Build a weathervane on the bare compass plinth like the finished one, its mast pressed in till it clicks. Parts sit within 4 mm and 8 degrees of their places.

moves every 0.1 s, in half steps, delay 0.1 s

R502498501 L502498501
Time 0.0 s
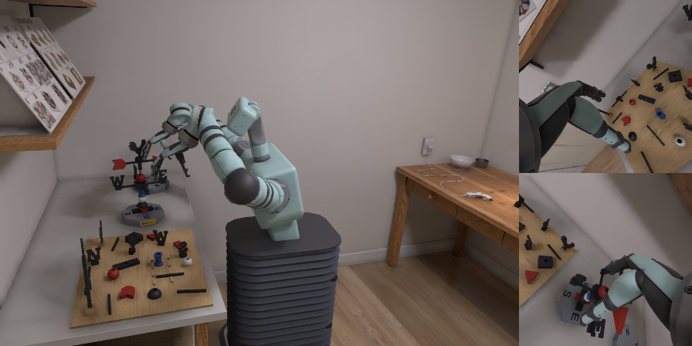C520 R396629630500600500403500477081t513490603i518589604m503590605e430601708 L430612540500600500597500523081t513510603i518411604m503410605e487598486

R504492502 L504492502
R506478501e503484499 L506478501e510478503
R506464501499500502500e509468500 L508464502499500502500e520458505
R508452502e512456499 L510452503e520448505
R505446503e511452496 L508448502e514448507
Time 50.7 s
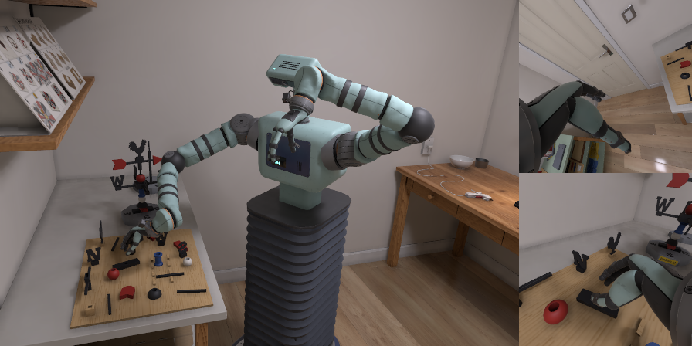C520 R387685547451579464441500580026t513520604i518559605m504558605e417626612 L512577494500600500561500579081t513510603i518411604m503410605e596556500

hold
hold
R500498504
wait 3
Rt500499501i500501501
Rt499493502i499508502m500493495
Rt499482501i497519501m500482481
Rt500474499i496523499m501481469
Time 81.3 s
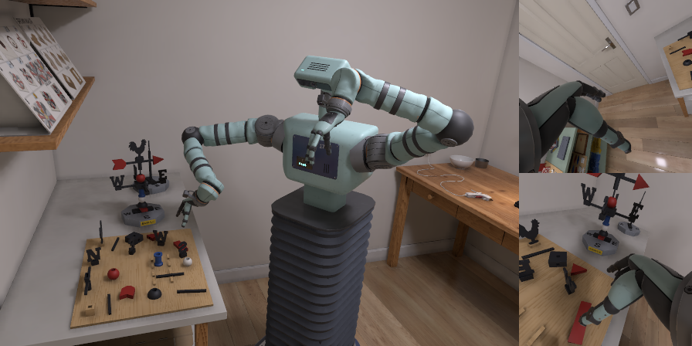C520 R426677587458588478458503591060t512490603i513588604m505536562e432608638 L535577492500600500561500579081t513510603i518411604m503410605e620556497

R507558472500472504500
R505550487498478504500
R502536496498486504500
R501520503499492502500
hold
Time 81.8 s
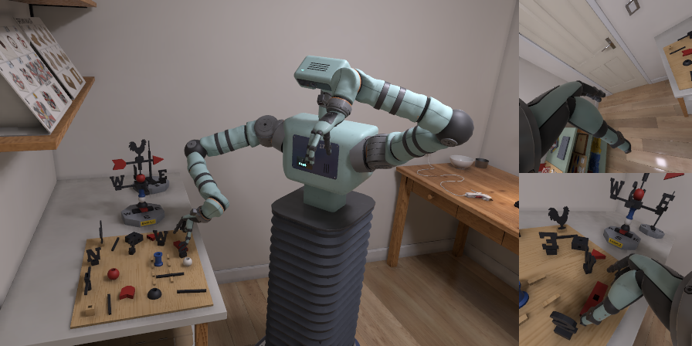C520 R427690581460587470440500580060t512490603i513588604m505536562e435621635 L535577492500600500561500579081t513510603i518411604m503410605e620556497

hold
R502496501
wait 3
R499496502
hold
hold
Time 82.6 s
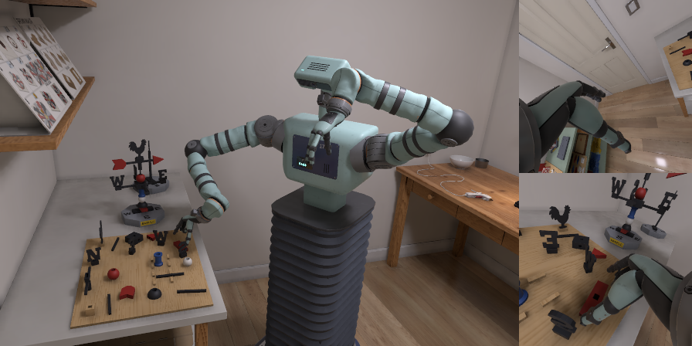C520 R427690581461587469439501580060t512490603i513588604m505536562e435621636 L535577492500600500561500579081t513510603i518411604m503410605e620556497

hold
R502498501
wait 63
R502498501
R502508501
R503518499501500503500
R503522499
R502522501
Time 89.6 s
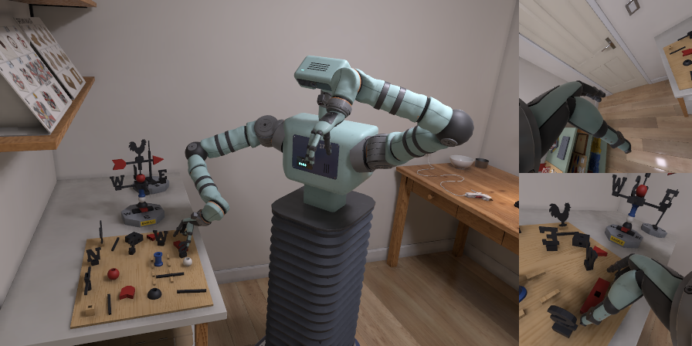C520 R427694581460586470439499580060t512490603i513588604m505536562e436624634 L535577492500600500561500579081t513510603i518411604m503410605e620556497

R504520502
R504516502
R501508503
hold
hold
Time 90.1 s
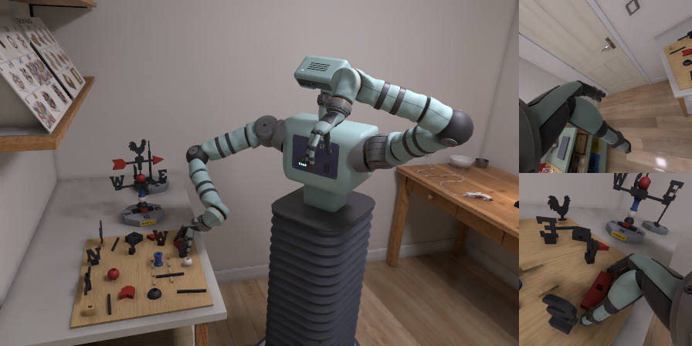C520 R427698581460586470439500580060t512490603i513588604m505536562e436626634 L535577492500600500561500579081t513510603i518411604m503410605e620556497

hold
hold
hold
hold
R502498501
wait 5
Rt500503501i500498500
Rt500511502i500495501
Ri500495501
Ri500497500
Rt500502501i500501500
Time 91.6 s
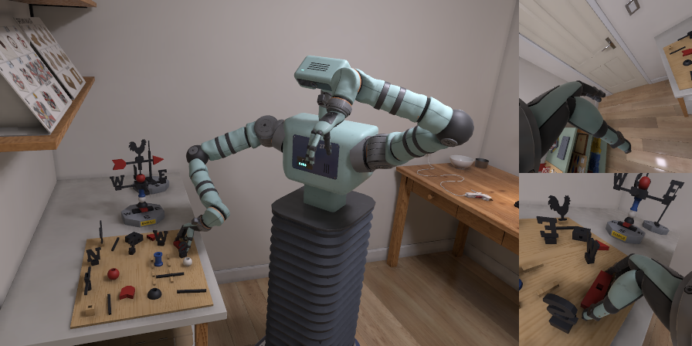C520 R427698581460586470439500580050t513496604i513581606m505536562e436626634 L535577492500600500561500579081t513510603i518411604m503410605e620556497

Rt500509501i500496501m500500499
Rt500516502i500489502m500500497
Rt500520501i500484502
R500498500m500500497
R500486500m500500497
R499466502
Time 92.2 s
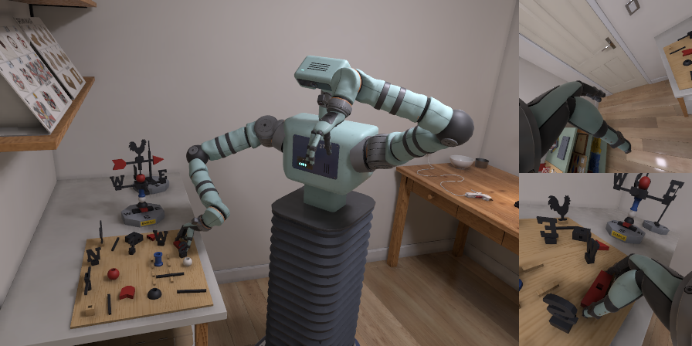C520 R427698581460586470439500579047t513498605i512579607m505537559e436626634 L535577492500600500561500579081t513510603i518411604m503410605e620556496

R500440504500502500500m500500497
R499418506499504497500
R495404513500510496500
R492396521499516493500m500500498
R486394531497522492500
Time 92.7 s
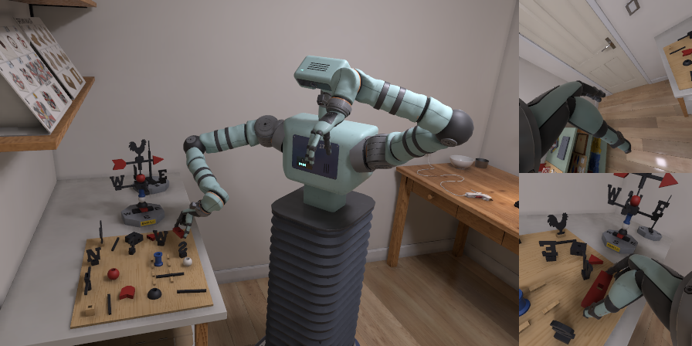C520 R427681582460587471442501582047t513499605i512579607m505537556e433615637 L535577492500600500561500579081t513510603i518411604m503410605e620556497

R482398540497526492500
R477404551500528491500m500501498
R472412560498528490500
R469420570497530492500
R466428577496534494500
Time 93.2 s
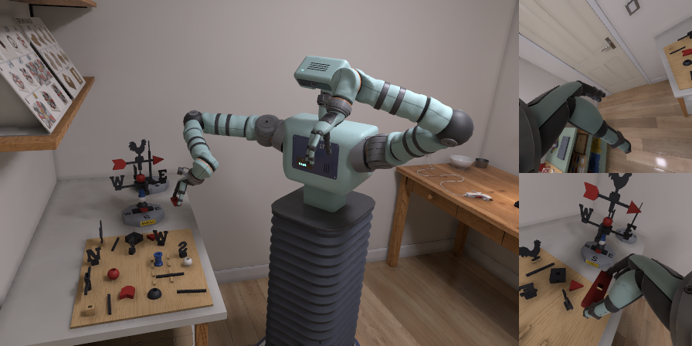C520 R421655594462590477463507593047t513499605i512579607m505537553e433592649 L535577492500600500561500579081t513510603i518411604m503410605e620556497

R464438585498536495500
R465446587497536496500
R466452590499536497500
R467458591501536498500
R472462591500536500500
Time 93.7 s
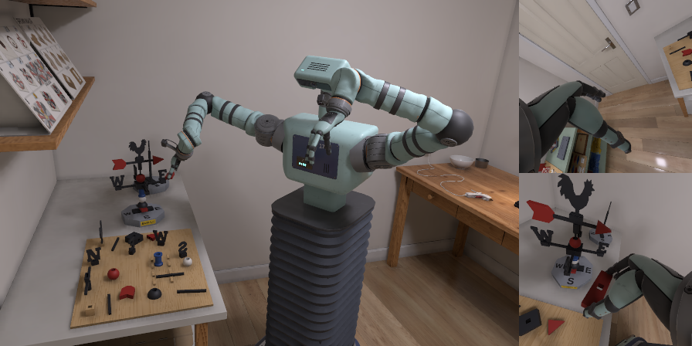C520 R411639617461591488495512599047t513499605i512579607m505538553e442577668 L535577492500600500561500579081t513510603i518411604m503410605e620556496

R477464594501536503500
R483466595504536502500
R488468595504538502500
R490468591504536502500
R491466589505534503500
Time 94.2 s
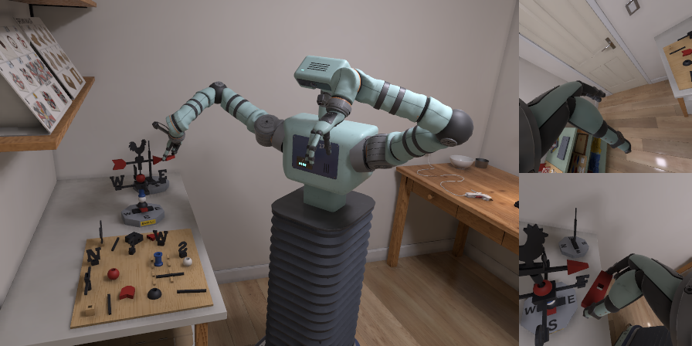C520 R405630644458591503529511595047t513499605i512579607m505538553e454568679 L535577492500600500561500579081t513510603i518411604m503410605e620557496

R492470574507528504500
R494478551505520503500
R499486529504510500500
R501492512502504501500
hold
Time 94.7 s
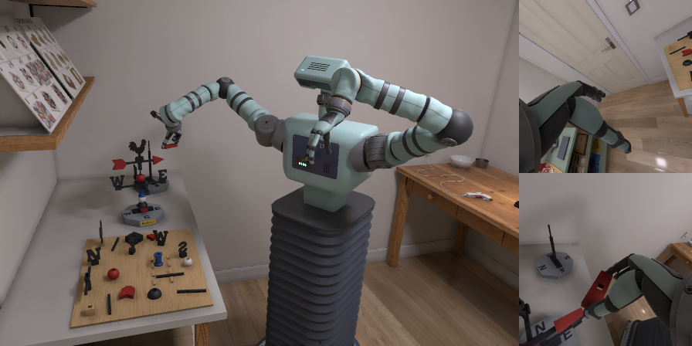C520 R403624661459590516550508586047t513499605i512579607m505538553e460564682 L535577492500600500561500579081t513510603i518411604m503410605e619557496

hold
hold
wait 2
R504498500
hold
hold
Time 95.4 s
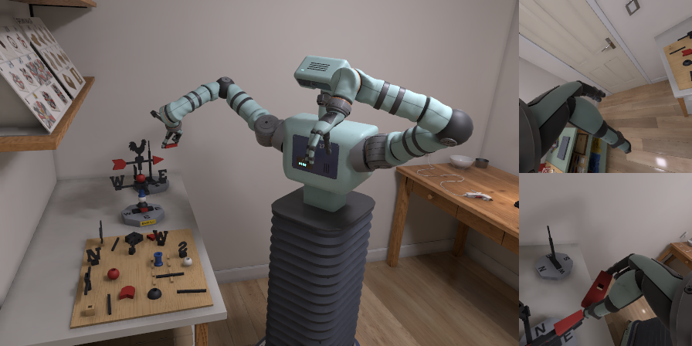C520 R403624661459590516550508586047t513499605i512579607m505538553e460564682 L535577492500600500561500579081t513510603i518411604m503410605e619557496

R503496499
B499495500
B497484500
B495471500
B494458500
B492448500
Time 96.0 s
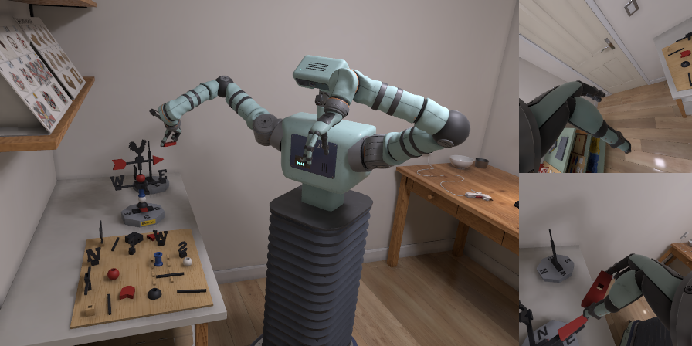C520 R398622666458589516550508586047t513499605i512579607m505538553e452564691 L531578497499600501561500579081t513510603i518411604m503410605e611556505

B491443500
B491442500
B491444500
B492450500
B493459500
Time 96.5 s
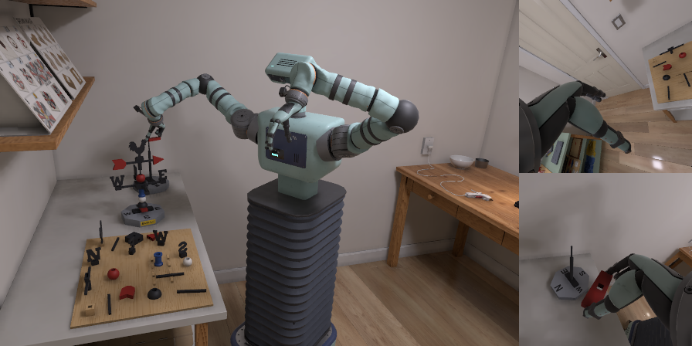C520 R377624689459590516550508586047t513499605i512579607m505538553e434564710 L509577520500600500561500579081t513510603i518411604m503410605e594557524

B495471500
B498485500
hold
hold
hold
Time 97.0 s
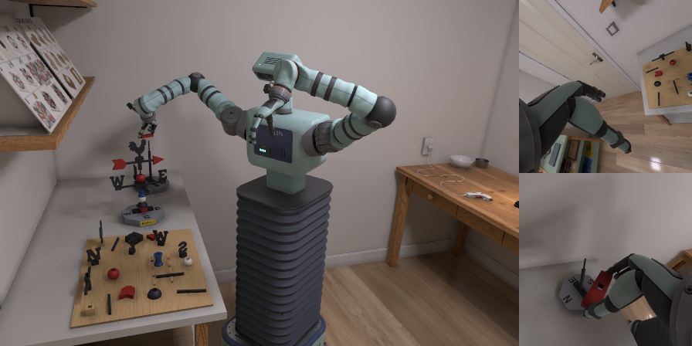C520 R368624699459590516550508586047t513499605i512579607m505538553e425564719 L500577529500600500561500579081t513510603i518411604m503410605e586557534

hold
hold
hold
hold
hold
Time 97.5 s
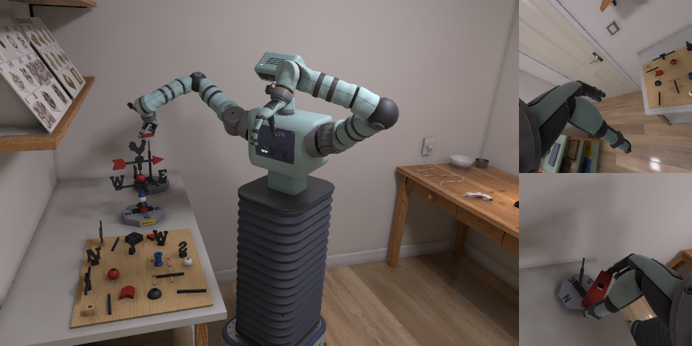C520 R368624699459590516550508586047t513499605i512579607m505538553e425564719 L500577529500600500561500579081t513510603i518411604m503410605e585556534

hold
R503488517502506501500
R494482542504514502500t499518501i501485502
R488476568506524501500
R484478588509528500500
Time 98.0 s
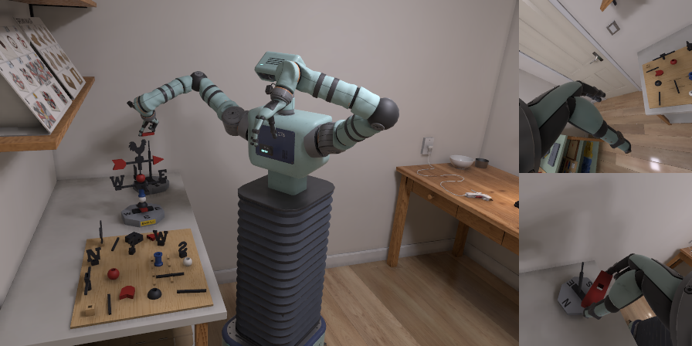C520 R368622702459589519554507584047t512499605i512579607m505538553e426563720 L501577529500600500561500579081t513510603i518411604m503410605e585557534

R481496596509530500500
R481518591509528500500t502518501
R486544567508524502500
R494560539508516502500
R498556517506508501500
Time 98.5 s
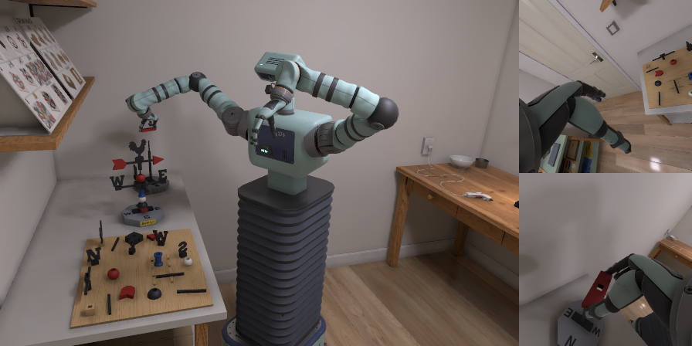C520 R363625726467587535574501567048t512498605i513579607m505538553e424565719 L500577529500600500561500579081t513510603i518411604m503410605e585557534

R502540505
R504518502
R504502500
hold
hold
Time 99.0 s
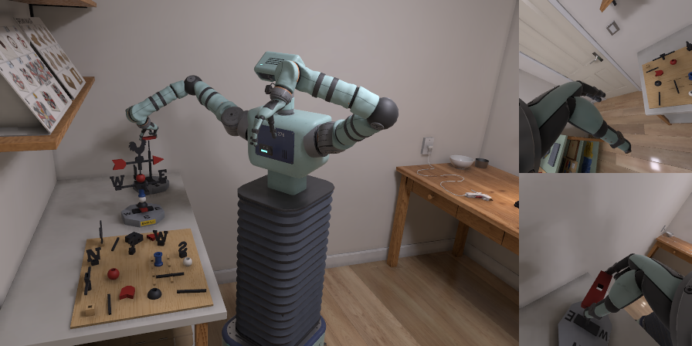C520 R362635728468586539577500564048t512498605i513579607m505538553e421568717 L500577529500600500561500579081t513510603i518411604m503410605e585557534

R504508502500502500500
R503522504
R503536504500502500500
R502544501t502519501
R502544501
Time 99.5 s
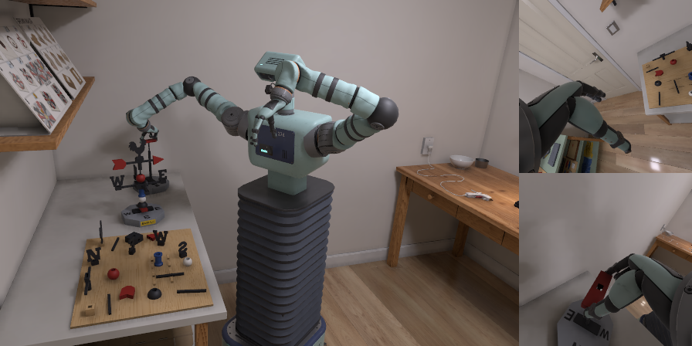C520 R362642729469586540578500563048t512498605i513579607m505538553e418570716 L500577529500600500561500579081t513510603i518411604m503410605e585557534

R504538500
R504526500
R504512500
R503504499
R503502499
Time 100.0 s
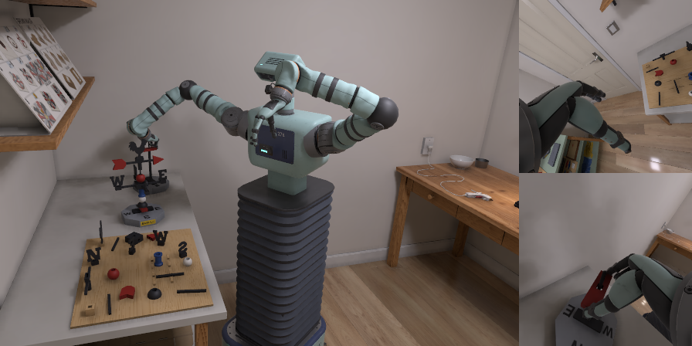C520 R362650729469586539578500563048t513498605i513579607m505538553e416573714 L500577529500600500561500579081t513510603i518411604m503410605e585557534

hold
R504498502
hold
hold
R502498501
